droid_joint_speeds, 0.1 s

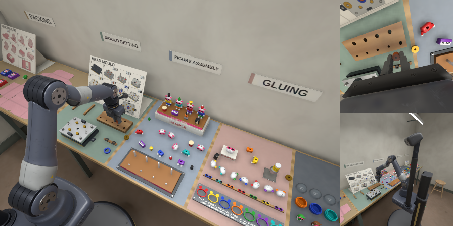R joints -5 44 79 0 57 7, 557 46 896, 0 0 -100, -3 -100 0, 21. Torso joints 491. Base. Camera 48 -525 1736, 61 29 -74, 43 -90 0

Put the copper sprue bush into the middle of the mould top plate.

[-0.44, -0.24, 0.35, 0.00, -0.11, 0.44, 1.00, 0.000, 0.000, 0.000, 0.00]
